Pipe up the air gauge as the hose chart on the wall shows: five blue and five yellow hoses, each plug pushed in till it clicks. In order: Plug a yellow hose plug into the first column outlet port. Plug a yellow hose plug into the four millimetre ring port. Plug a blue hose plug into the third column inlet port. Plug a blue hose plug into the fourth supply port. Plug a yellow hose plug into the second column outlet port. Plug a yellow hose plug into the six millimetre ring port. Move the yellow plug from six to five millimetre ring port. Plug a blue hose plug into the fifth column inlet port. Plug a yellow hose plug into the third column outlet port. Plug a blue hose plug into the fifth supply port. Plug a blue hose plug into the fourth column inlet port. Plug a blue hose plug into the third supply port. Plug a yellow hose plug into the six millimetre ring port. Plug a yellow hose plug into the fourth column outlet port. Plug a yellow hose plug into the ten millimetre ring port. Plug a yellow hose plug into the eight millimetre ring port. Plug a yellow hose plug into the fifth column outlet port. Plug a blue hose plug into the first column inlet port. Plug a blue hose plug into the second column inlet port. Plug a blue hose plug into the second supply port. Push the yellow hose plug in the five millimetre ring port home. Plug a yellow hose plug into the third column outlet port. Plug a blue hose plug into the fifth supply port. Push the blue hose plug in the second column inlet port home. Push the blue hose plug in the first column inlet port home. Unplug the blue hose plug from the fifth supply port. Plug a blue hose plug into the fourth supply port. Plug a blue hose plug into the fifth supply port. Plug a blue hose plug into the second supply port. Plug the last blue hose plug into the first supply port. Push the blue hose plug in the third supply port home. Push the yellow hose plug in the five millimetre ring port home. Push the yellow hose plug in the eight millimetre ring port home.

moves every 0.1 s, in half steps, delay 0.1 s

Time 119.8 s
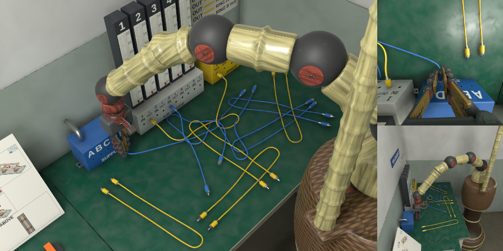C548 R428781486497600503428500430012e506647448

R497494508
R493494509
R491494509
R491494511
R490492514
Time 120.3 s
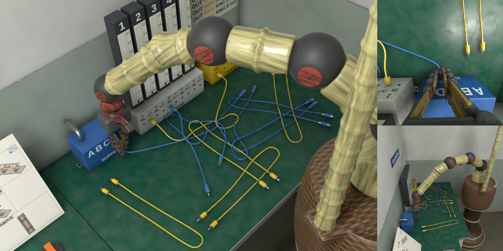C548 R426781488497600503428500431012e505649449

R486490516
R484490518
R484490518
R490490512
R499492504
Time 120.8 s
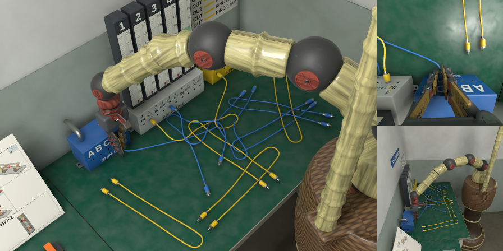C548 R425781489499600501428500431012e505653451

R506494497
R507494495
hold
hold
hold
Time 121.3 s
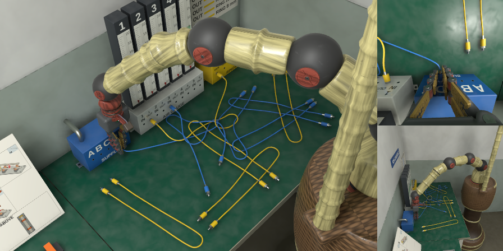C548 R425781489497600503428499431012e505650450

hold
hold
R506494497500502500510
R506494497500502500506
hold
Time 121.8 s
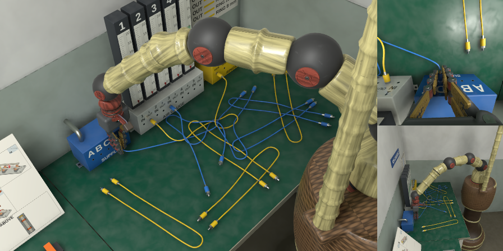C548 R425781489497600503427499431012e505650450

hold
hold
hold
Re490512501
hold
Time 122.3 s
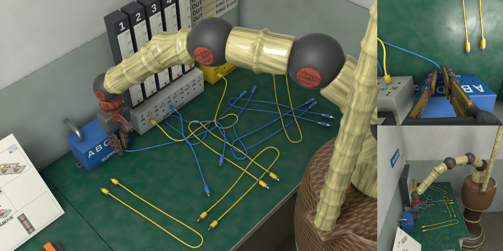C548 R425781489497600503427499431018e505650450

hold
hold
hold
hold
hold
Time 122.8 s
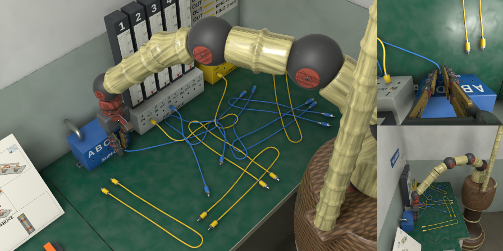C548 R425781489497600503427499431018e505649450

hold
hold
hold
hold
hold
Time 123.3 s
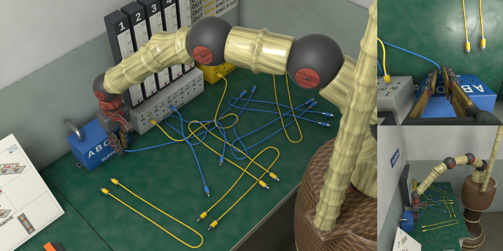C548 R425781489497600503427500431018e505649450

hold
hold
hold
hold
hold
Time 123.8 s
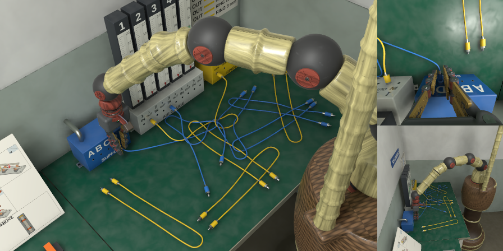C548 R425781489497600503427500431018e505649450

hold
hold
hold
hold
hold
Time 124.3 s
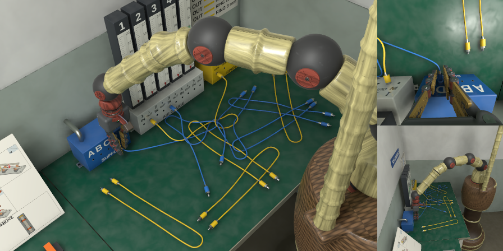C548 R425781489497600503427500431018e505649450

hold
hold
hold
hold
hold
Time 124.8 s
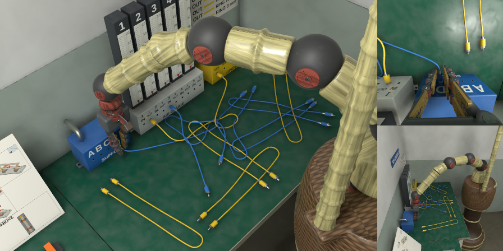C548 R425781489497600503427500431018e505649450

hold
hold
hold
hold
hold
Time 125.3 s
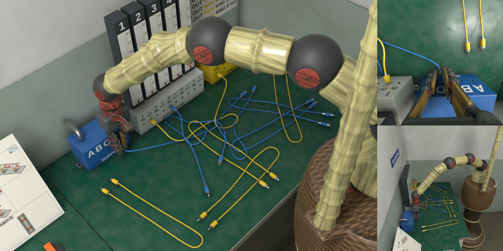C548 R425781489497600503427500431018e505649450

hold
hold
hold
hold
hold
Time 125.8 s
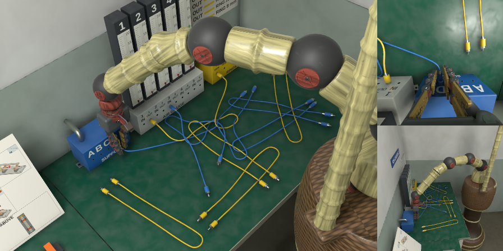C548 R425781489497600503427500431018e505649450

hold
hold
hold
hold
hold
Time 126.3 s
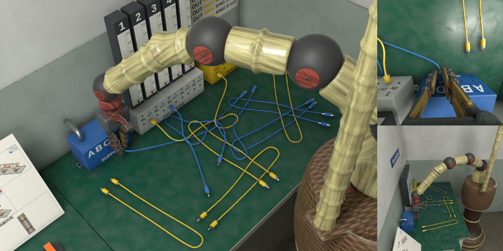C548 R425781489497600503427500431018e505649450

hold
hold
hold
hold
hold
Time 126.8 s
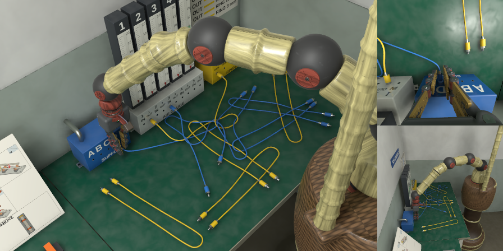C548 R425781489497600503427500431018e505649450

hold
hold
hold
hold
hold
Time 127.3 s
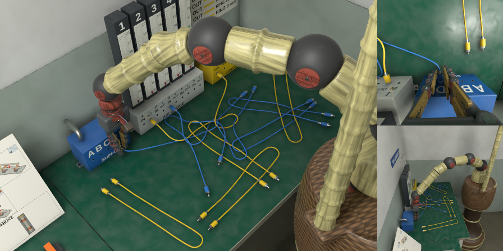C548 R425781489497600503427500431018e505649450

hold
hold
hold
hold
hold
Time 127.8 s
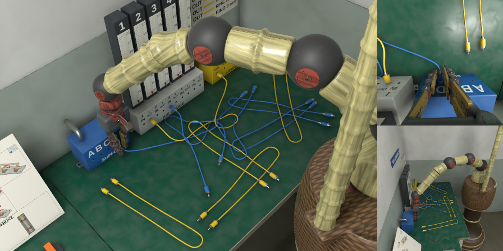C548 R425781489497600503427500431018e505649450

hold
hold
hold
hold
hold
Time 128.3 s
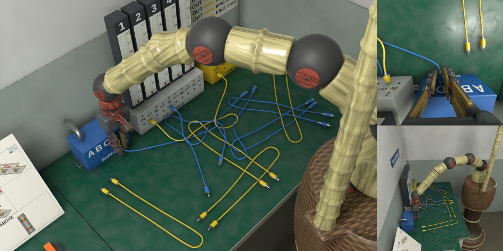C548 R425781489497600503427500431018e505649450

hold
hold
hold
hold
hold
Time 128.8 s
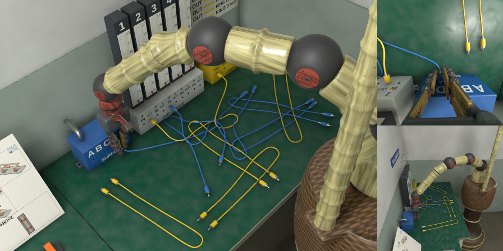C548 R425781489497600503427500431018e505649450

hold
hold
hold
hold
hold
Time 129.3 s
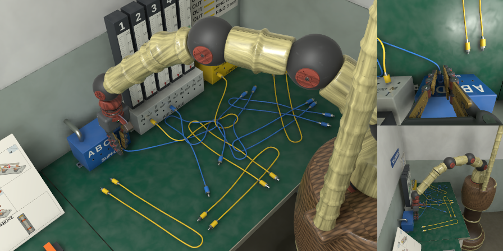C548 R425781489497600503427500431018e505649450

hold
hold
hold
hold
hold
